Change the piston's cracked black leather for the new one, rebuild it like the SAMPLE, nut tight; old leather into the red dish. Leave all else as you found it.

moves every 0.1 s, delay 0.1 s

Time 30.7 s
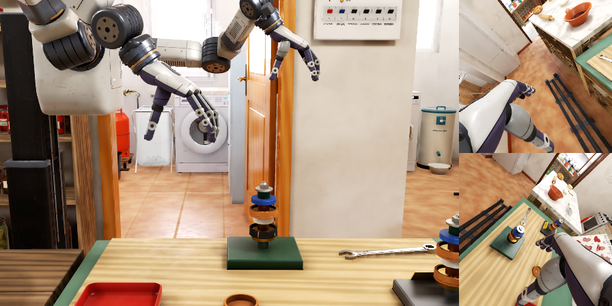C511 R477533464500600500600500502096t515488623i521606624m504606625r487607622l472604602e392431469 L544511574500600500400500498096t515512623i521394624m504394625r487393622l472396602e489496644

hold
Rm500498500
Ri498500500m500481499r500489501l500498501
Ri496500500m500456485r500458494l502476507
Ri495500500m502444462r502436467l506446496
Rm502457456r503448447l507438468
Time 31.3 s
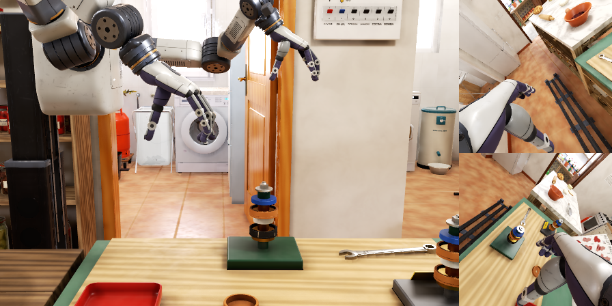C511 R477533464500600500600500502087t515488623i518605624m504574618r487579621l473590608e392431469 L544511574500600500400500498096t515512623i521394624m504394625r487393622l472396602e489496644

Ri498500500m502481468r502475456l504461454
Rl502488462
Rm500499494
Rm500500495r500501495l501500494
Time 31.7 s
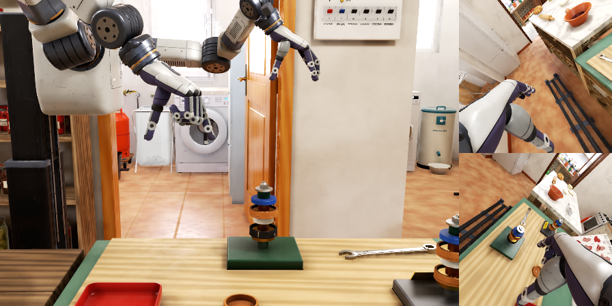C511 R477533464500600500600500502072t515488623i516605624m506544579r490539571l478539563e392431469 L544511574500600500400500498096t515512623i521394624m504394625r487393622l472396602e489496644

Rl500500498
Li501500500r500511501l500502501
Li502500500m501500500r500542494l502524507
Lm502500500r502564467l506554496
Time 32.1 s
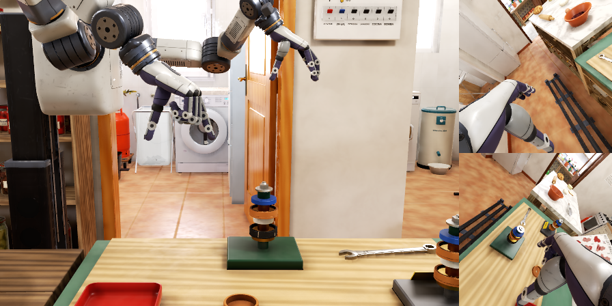C511 R477533464500600500600500502072t515488623i516605624m506544574r490540567l478539560e392431469 L544511574500600500400500498096t515512623i522395624m504394625r487400622l472397603e489496644

Li502500500r503552448l507562468
Lr502524454l504539454
Lr501504475l502512462
hold
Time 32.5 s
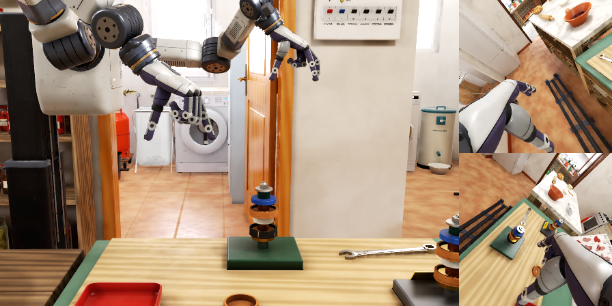C511 R477533464500600500600500502072t515488623i516605624m506544574r490540567l478539560e392431469 L544511574500600500400500498096t515512623i524395624m506394625r490460571l478462570e489496644

Lr500500498
Lr500500498l500500498 B501500498
B503500494
B507500487
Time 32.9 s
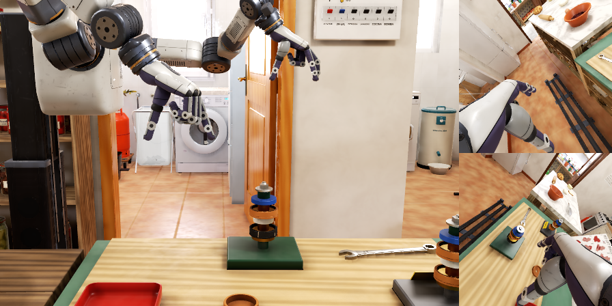C511 R477533464500600500600500502072t515488623i516605624m506544574r490540567l478539560e392431469 L544511574500600500400500498096t515512623i524395624m506394625r490460567l479461560e490496644

B511500480
B515500473
B519501467
B523502461
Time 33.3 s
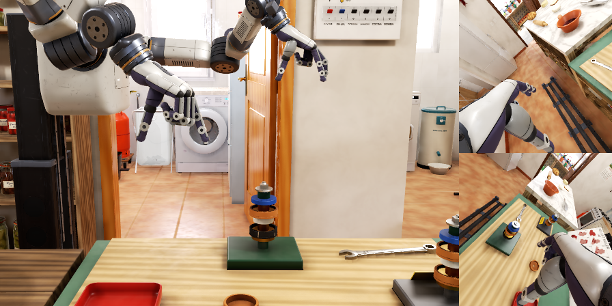C511 R474533458500600500600500495072t515488623i516605624m506544574r490540567l478539560e389431469 L549511564500600500400500505096t515512623i524395624m506394625r490460566l478461560e497496638

B527502455
B531503450
B535505444
B539507439
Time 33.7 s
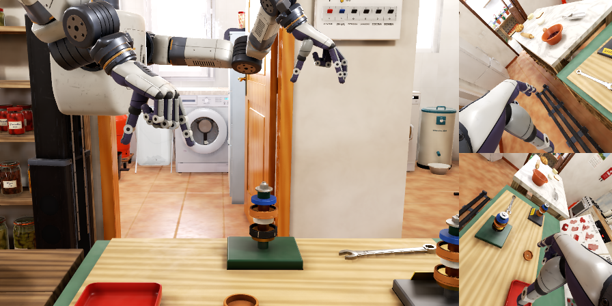C511 R468533449500600500598500481072t515488623i516605624m506544574r490540567l478539560e386431470 L556510542500600500402500519096t515512623i524395624m506394625r490460566l478461560e515496624

B543510435
B547514431
B550517427
B553521424
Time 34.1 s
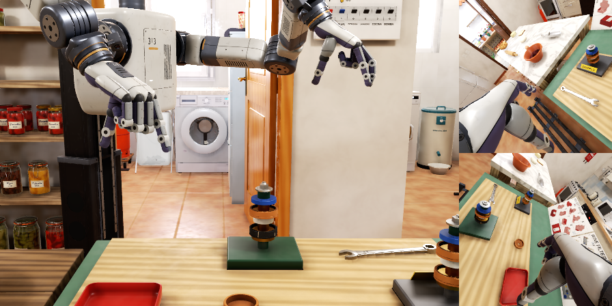C511 R459533440500600500593500462072t515488623i516605624m506544574r490540567l478539560e383431476 L565510514500600500407500538096t515512623i524395624m506394625r490460566l478461560e539496602

B555526420
B556530417
B555534417
B555539415
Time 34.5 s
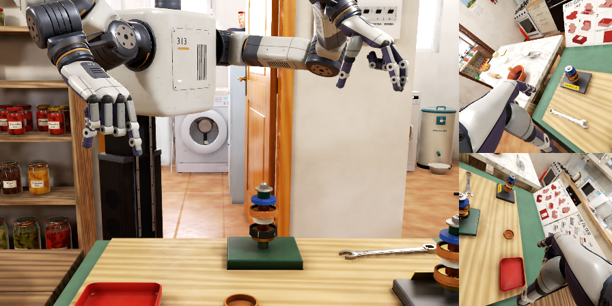C511 R450533436500600500581500441072t515488623i516605624m506544574r490540567l478539560e384431489 L571511483500600500419500559096t515512623i524395624m506394625r490460566l478461560e566496575

B553542415
B550546415
B547550414
B543552415
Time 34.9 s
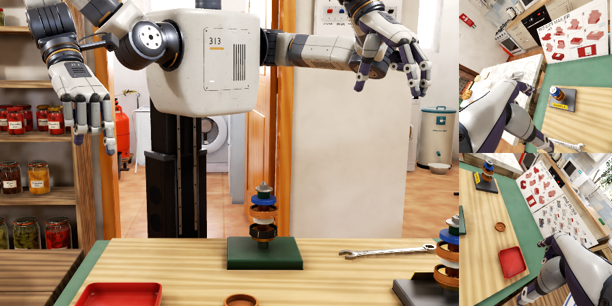C511 R442533442500600500563500423072t515488623i516605624m506544574r490540567l478539560e391431509 L570511457500600500437500577096t515512623i524395624m506394625r490460566l478461560e589496546

B539553416
B535553419
B529553422
B524552424
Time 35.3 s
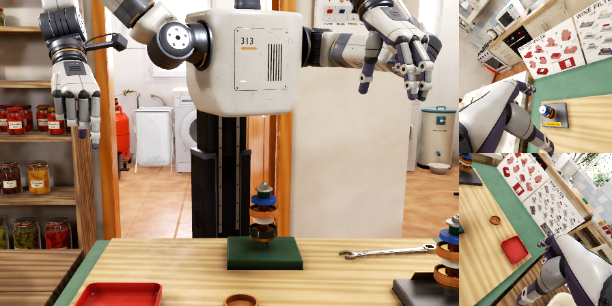C511 R436533456500600500542500409072t515488623i516605624m506544574r490540567l478539560e404431534 L564511439500600500458500591096t515512623i524395624m506394625r490460566l478461560e604496520

B521550427
B516547431
B512543435
B509539440
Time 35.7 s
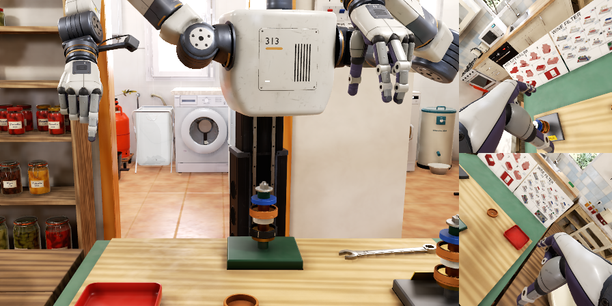C511 R433533476500600500522500402072t515488623i516605624m506544574r490540567l478539560e418431558 L554511432500600500478500598096t515512623i524395624m506394625r490460566l478461560e611496501

B506536445
B504532450
B503527456
B502524461
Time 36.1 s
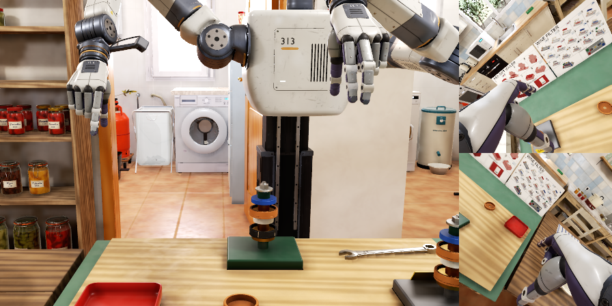C511 R432533494500600500506500400072t515488623i516605624m506544574r490540567l478539560e431431577 L544511431500600500494500600096t515512623i524395624m506394625r490460566l478461560e611496489

B500519468
B500515474
B500511481
B499508487
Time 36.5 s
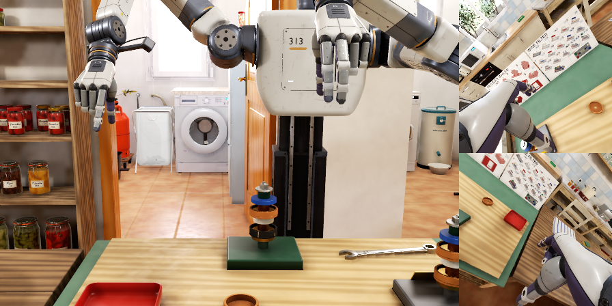C511 R431533505500600500497500400072t515488623i516605624m506544574r490540567l478539560e440431589 L537510431500600500503500600096t515512623i524395624m506394625r490460566l478461560e610496483

B500503494
hold
hold
hold
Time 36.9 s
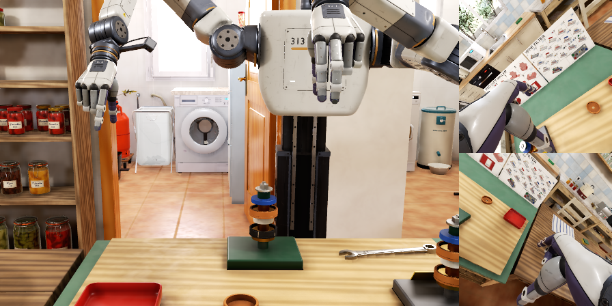C511 R431533507500600500495500400072t515488623i516605624m506544574r490540567l478539560e442431592 L536511432500600500505500600096t515512623i524395624m506394625r490460566l478461560e609496481

hold
hold
hold
hold
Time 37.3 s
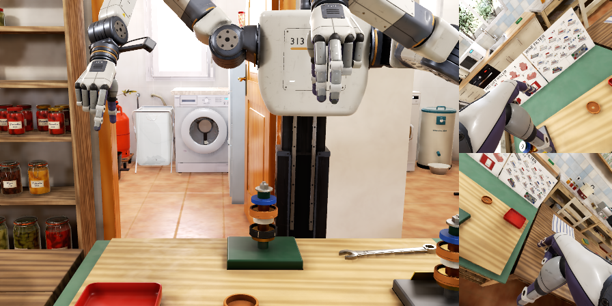C511 R431533507500600500495500400072t515488623i516605624m506544574r490540567l478539560e442431592 L536511432500600500505500600096t515512623i524395624m506394625r490460566l478461560e609496481

hold
hold
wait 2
R501500498499500500500
R504501493497499499500
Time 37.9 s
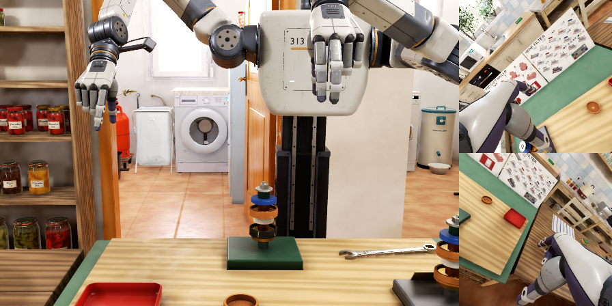C511 R431533507500600500495500400072t515488623i516605624m506544574r490540567l478539560e442431592 L536511432500600500505500600096t515512623i524395624m506394625r490460566l478461560e609496481

R508501486494497498500
R512501480491496497500
R515500474488495497500
R519499469485496497500
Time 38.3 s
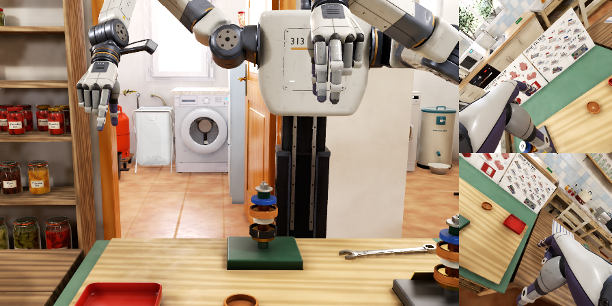C511 R434533502502600493498493400072t515488623i516605624m506544574r490540567l478539560e438435592 L536511432500600500505500600096t515512623i524395624m506394625r490460566l478461560e609496481

R521497465483496497500
R522495462482497497500e476531492
R522493460481499497500e474538492
R521493460481501498500e474543490
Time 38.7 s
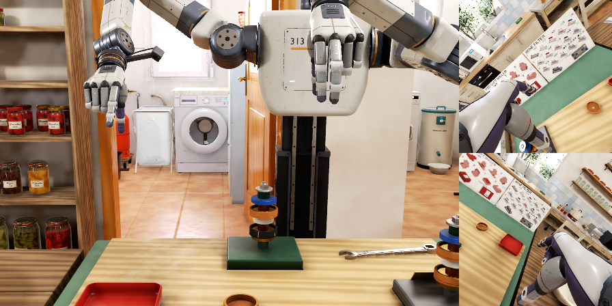C511 R442532487507596472503471404072t515488623i516605624m506544574r490540567l478539560e430444589 L536511432500600500505500600096t515512623i524395624m506394625r490460566l478461560e609496481

R521493461482503498500e475548487
R520494463485505499500e476552484
R520496466488508499500e478555481
R520499471492509500500e482557479
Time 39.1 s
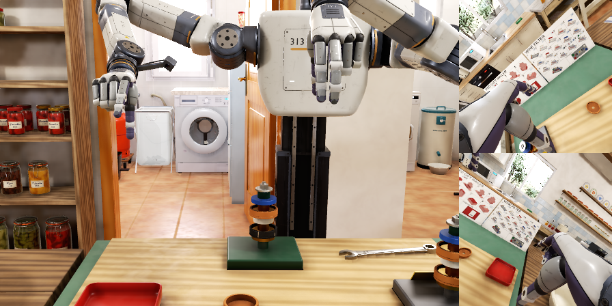C511 R450529471508586450499450414072t515488623i516605624m506544574r490540567l478539560e420462585 L536511432500600500505500600096t515512623i524395624m506394625r490460566l478461560e609496481

R521504476496508500500e487557476
R523509480501507500500e492559472
R527513486506505501500e496557470
R533517492511502502500
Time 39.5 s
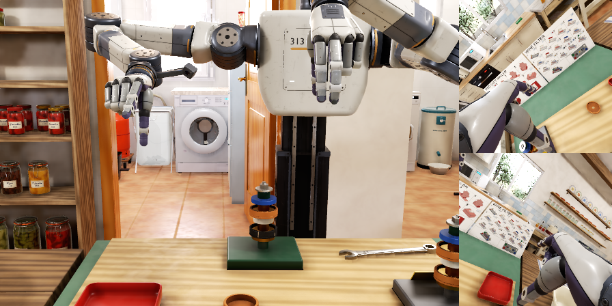C511 R458530460502583444489444418072t515488623i516605624m506544574r490540567l478539560e414485575 L536511432500600500505500600096t515512623i524395624m506394625r490460566l478461560e609496481

R538518498514498502500
R542519504516494503500e511552466
R545517509517490503500e515548466
R546515514518487504500e518545466
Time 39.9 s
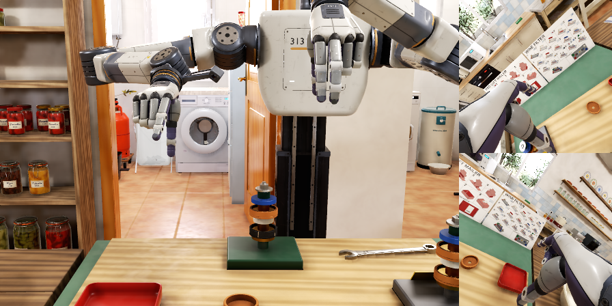C511 R472537459501591459491460409072t515488623i516605624m506544574r490540567l478539560e416506562 L536511432500600500505500600096t515512623i524395624m506394625r490460566l478461560e609496481

R546511517517483504500e520540468
R545507520515481504500e521535470
R542504521513480503500e521530473
R537502521511480503500e521525476
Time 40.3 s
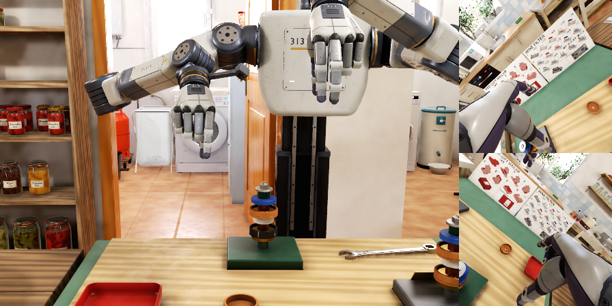C511 R490542466502598482513482403072t515488623i516605624m506544574r490540567l478539560e423522550 L536511432500600500505500600096t515512623i524395624m506394625r490460566l478461560e609496481

R532500520510480503500e520521479
R525499518508482503500e517516482
R520498515506485502500e514513486
R514498512504489501500e511510490
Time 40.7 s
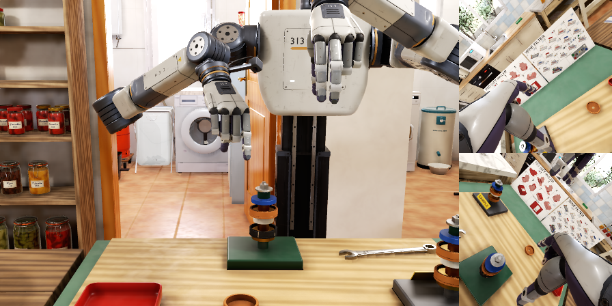C511 R504542475501600496539496408072t515488623i516605624m506544574r490540567l478539560e431531541 L536511432500600500505500600096t515512623i524395624m506394625r490460566l478461560e609496481

R510498508503492501500e508506492
Re504503496
hold
R500500500
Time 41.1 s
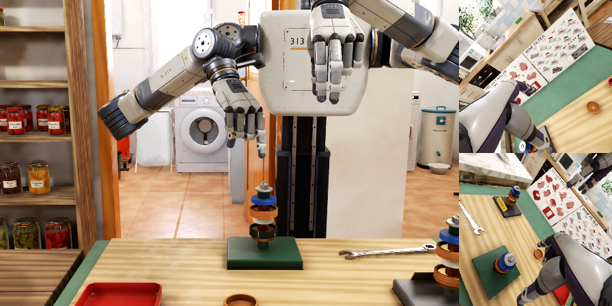C511 R508542479500600500550500413072t515488623i516605624m506544574r490540567l478539560e434534537 L536511432500600500505500600096t515512623i524395624m506394625r490460566l478461560e609496481

hold
hold
R507507500t500511501i499489501 L509505508500503500500t500489501i500508501m500512500e517499500
R514515500499500500500 L518510518500507500500e536495501
R518521500t500513501i500487501 L530516527500511500500t500493501i500507501m500511500e551498504
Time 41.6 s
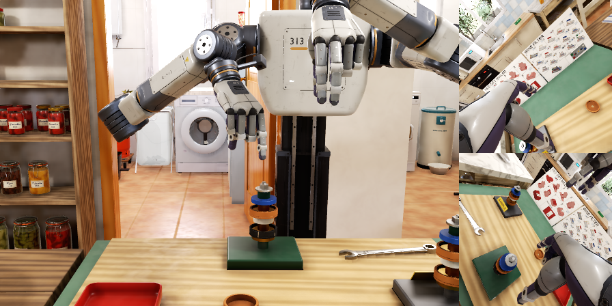C511 R509544479500600500550500413063t515493624i515599625m506544574r490540567l478539560e435534537 L538512434500600500508500600092t515507624i524399625m506400625r490460566l478461560e611496481

R518523500t500510497i500487490 L536520533500513500500t500495500i500505500e556510509
R515523500t500511491i500487486 L539522537501514500500t500498500i500501500m501500500e557520514
R513522500t501513483i501489483 L538523539501515500500t500488501i500504501m500504500r500499499l501500499e555522518
R508514500t501509485i502491490 L538523539501515500500t500499500i500502500m500501500r500499500l501500500
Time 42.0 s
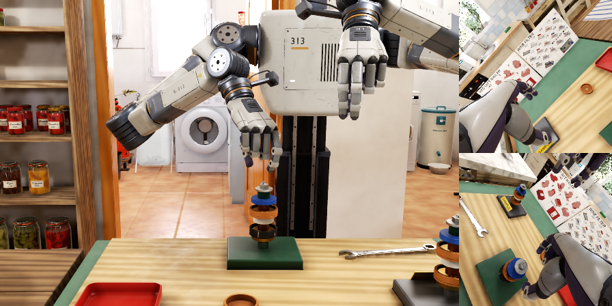C511 R516552478500600500550500413039t515509619i515581614m506544574r490540567l478539560e439540537 L552519446500600500525500597079t515500624i524405626m506406625r490460566l478461560e632499484

Rt501511490i502490496 L539523539501515500500t500490501i500506501m500506500r500500499l500500499
Rt500511496i501491499 L540522539501515500500t500504499i500501499m500499500r500500501l500501500e552522532
Ri500495500 L539523538500515500500m500498500l500501500e549520536
Rt500502500i500497500 L539523538500515500500l501500500
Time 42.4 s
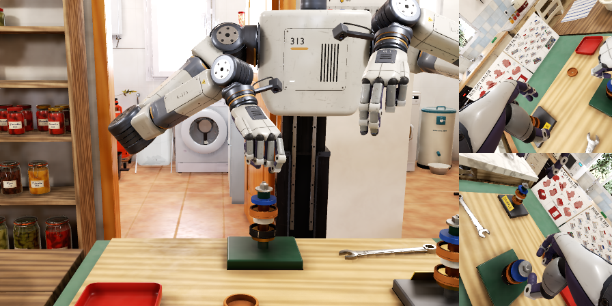C511 R518555478500600499550500413020t517522606i517570607m506544574r490540567l478539560e441542538 L567529462500600500544500590070t515495625i524409626m506410625r490460566l479461559e654507494

Rt500499500 L539523538501515500500l500499500
Rt500499500 L538522537501515500500t500501500
Ri500498500 L536521535501514500500
Rt500506498i501493497m500500498r500500498l501500498 L529517529500511500500
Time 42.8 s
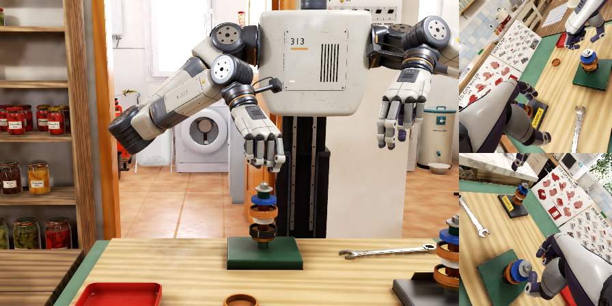C511 R517555478500600499550499413018t517523606i517568608m506543574r490540567l478539560e441542538 L583538476500600500562500579076t515499624i524408625m506407625r490460566l479461560e674512512

Rt500502499i500497499m501500500r500500499l501500500 L521512522500508500500
Rt501502500i500502500m500500501 L511507512
Ri499504502l500500501 L504503504501502500500
hold
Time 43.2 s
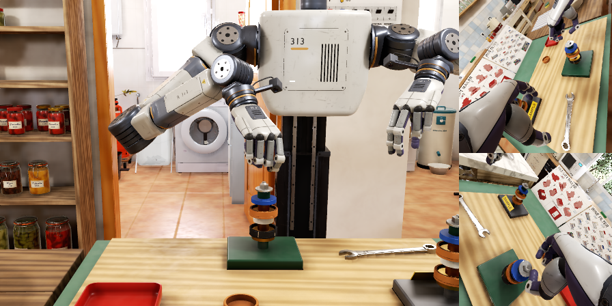C511 R517555479500600499550499413014t517526606i517566607m506543574r490540566l479539559e441542538 L590542484500600499569501572077t515499624i524408625m506407625r490460566l478461560e685509527

hold
hold
R499506500500509500500
R497512500500521500500
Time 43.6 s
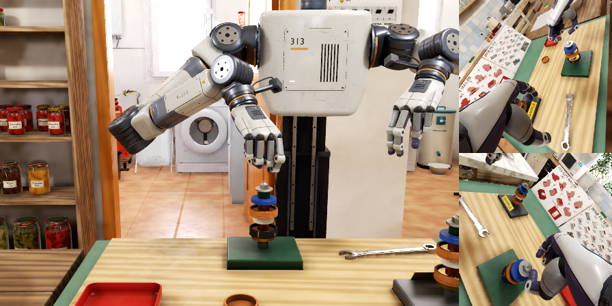C511 R517555478500600499549499413014t517526606i517568608m506543575r490540566l479539560e441542538 L590542484500600500569500572077t515499624i524408625m506407625r490460566l478461560e685509527

R497515501500534500500
R498514501500543500500
R499509501500546500500
R500503500500544500500e536515479
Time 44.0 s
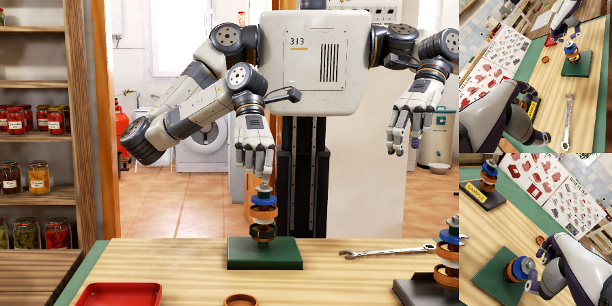C511 R516560479500600500503500400015t517526606i517568608m506543575r490540566l479539560e447549538 L590542484500600500569500572077t515499624i524408625m506407625r490460566l478461560e685509527

R503500500500536500500e509479461
R502499500500526500500e484445449
R498500499500519501500e477430449
R496500500501514501500e486444464
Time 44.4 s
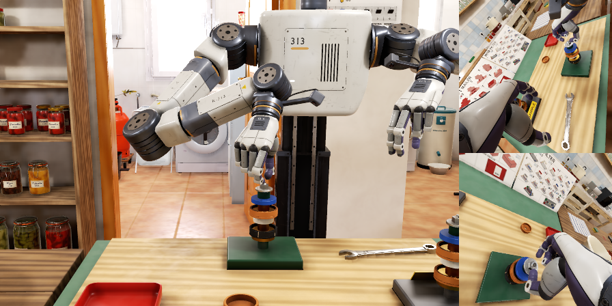C511 R517561479501600499460499408015t517526606i517568608m506543575r490540566l479539560e452543525 L590542484500600500569500572077t515499624i524408625m506407625r490460566l478461560e685509527

R497500500501508500500e493468482
hold
R500500500
hold
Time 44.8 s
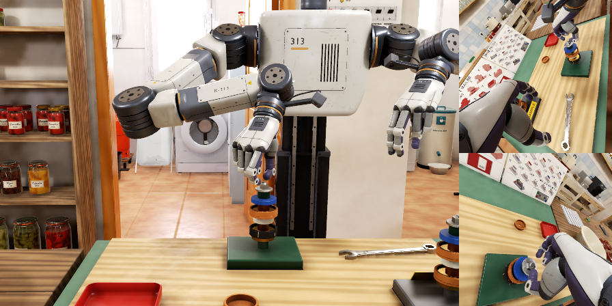C511 R516561479500600499451500413015t517526606i517568608m506543575r490540566l479539560e448529516 L590542484500600500569500572077t515499624i524408625m506407625r490460566l478461560e685509527

hold
R502501500
R503502501e502496496
R502503501e500493496
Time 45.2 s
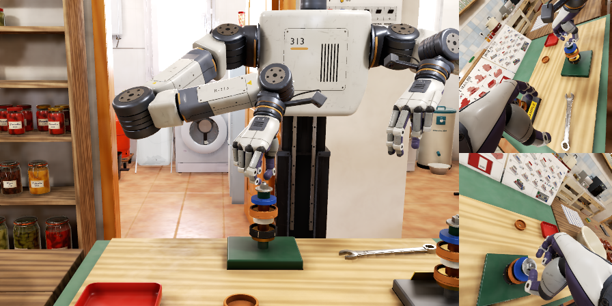C511 R517561479500600500451500413015t517526606i517568608m506543575r490540566l479539560e448529515 L590542484500600500569500572077t515499624i524408625m506407625r490460566l478461560e685509527

R500504500e499492497
R500505500e499496499
R500506500 L500500500
R500505500
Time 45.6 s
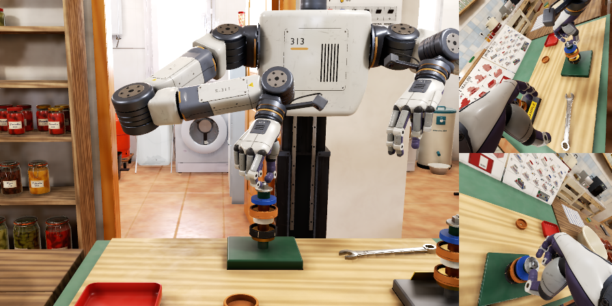C511 R517563479500600500451500413015t517526606i517568608m506543575r490540566l479539560e448526514 L590542484500600500569500572077t515499624i524408625m506407625r490460566l478461560e685509527

R500505500
R500505500
R500505500
R500499500
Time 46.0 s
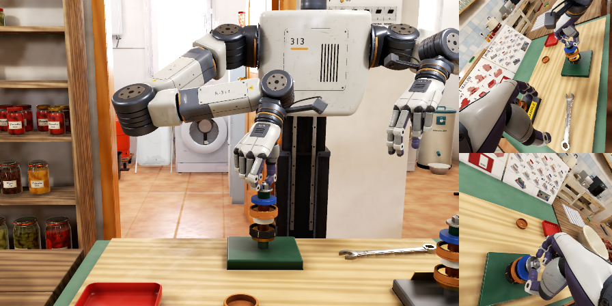C511 R517564479500600499451500413014t517526606i517567607m506543575r490540566l479539560e448527515 L590542484500600500569500572077t515499624i524408625m506407625r490460566l478461560e685509527

hold
Ri500501500
hold
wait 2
Rt500505500i500495500
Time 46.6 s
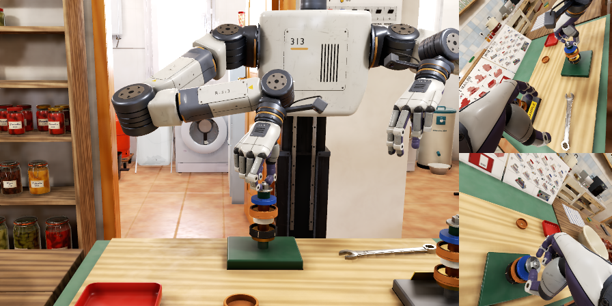C511 R517564479500600500451500413015t517526606i517569608m506543575r490540566l479539560e448527515 L590542484500600500569500572077t515499624i524408625m506407625r490460566l478461560e685509527

R500499500
hold
Ri501495500
R500499500500496500500t500496500i501495500
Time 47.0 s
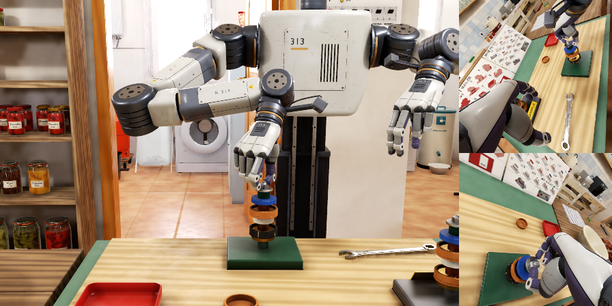C511 R517564479500600500451500413009t517530606i518564608m506543575r490540566l479539560e448527515 L590542484500600500569500572077t515499624i524408625m506407625r490460566l478461560e685509527

R500499500500491500500i501495500
R499500500500486500500i500495500
R499500500500483500500t500501500i500498499
R500500500500480500500t500510497i501492495m500500498r500500498l500500498
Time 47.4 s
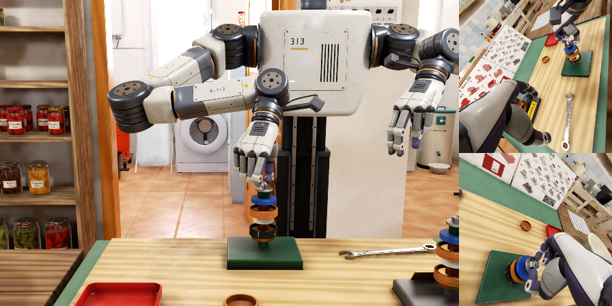C511 R517564479500600500463500407010t517527606i518560608m506543575r490540566l479539560e445525516 L590542484500600500569500572077t515499624i524408625m506407625r490460566l478461560e685509527

R501500500500478500500t501518493i503485490m500500497r500500497
R501500500500474500500t503522489i505480486m500500497l501500497
R500500499500470500500m500500497r500500497e476482519
R500500499500464500500t505522488i504478485m500500497r500500497l501501497
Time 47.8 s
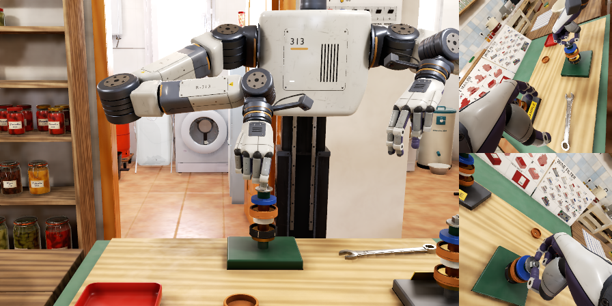C511 R517563478500600500495500400005t516531606i519559608m506543572r490540563l479539557e438521521 L590542484500600500569500572077t515499624i524408625m506407625r490460566l478461560e685509527

R500501499500460500500m500500497
R500501499500455500500m500500497r500500497l500500498e478476521
R501502499500453500500t504522486m500500497l500500498e483473514
R501502499500453499500m500500497r500501497
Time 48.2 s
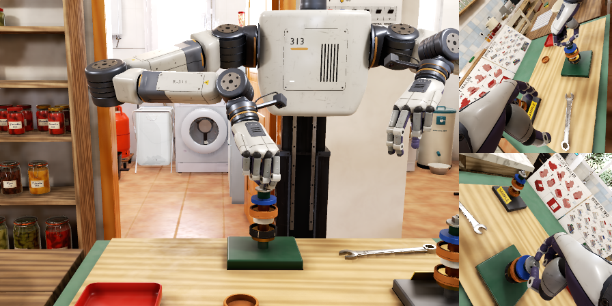C511 R517563478499600500549501413005t516532607i518559608m506543568r490540560l479540554e429513530 L590542484500600500569500572077t515499624i524408625m506407625r490460566l478461560e685509527

R500502499500455499500m500500497l500501498
R501502499500456499500
R501501499500457500500m500501498r500501498l500501498
R501502499500456500500
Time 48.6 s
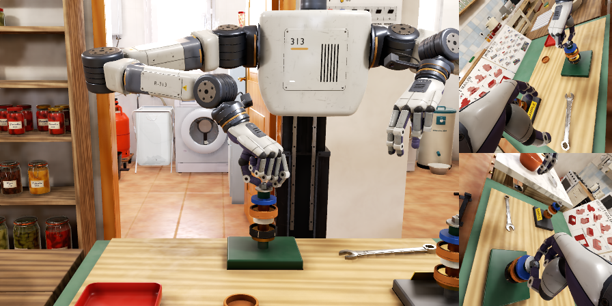C511 R517563478500600500590500457004t516532607i518560609m506544565r490541557l478541552e426505531 L590542484500600500569500572077t515499624i524408625m506407625r490460566l478461560e685509527

R501502499501453500500
R501502499501448500500i505477483m500501499r499502499l500501500
R501502500501444500500
R501502500501441500500e535506462
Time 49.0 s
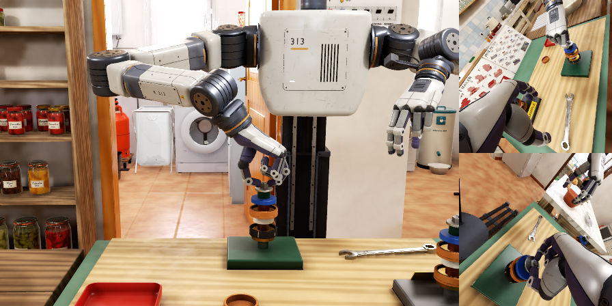C511 R518563478500600499598500521005t517533607i518560609m506545563r490542556l478542551e432507523 L590542484500600500569500572077t515499624i524408625m506407625r490460566l478461560e685509527

R501502500501440501500
R501502501500441501500e541497462
R500502501500442501500e540492466
R500502501501441501500
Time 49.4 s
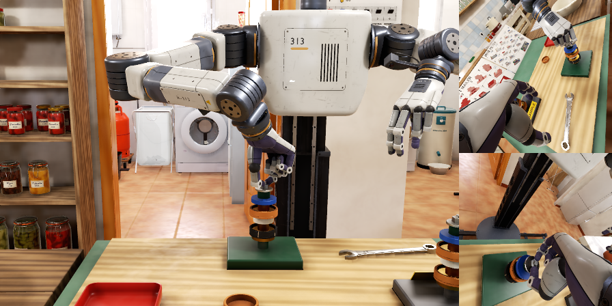C511 R518563478501600499553501585005t517533607i518560609m506545563r489543556l478542551e445508509 L590542484500600500569500572077t515499624i524408625m506407625r490460566l478461560e685509527

R500502501501441501500e540487472
R500502500500441501500e539469473
R499502500500441501500e536459477
R499501500500441502500e533459482
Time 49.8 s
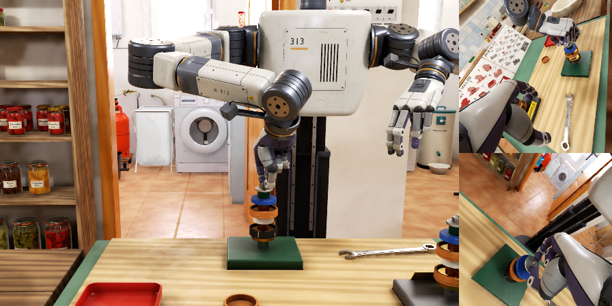C511 R518563479501600499477501597005t517533607i518560609m506545563r489543556l478542551e459501497 L590542484500600500569500572077t515499624i524408625m506407625r490460566l478461560e685509527

R499501500500443502500e528468488
R499501499500447501500e523471492
R499501499500459501500e518477495
R500501499500477501500
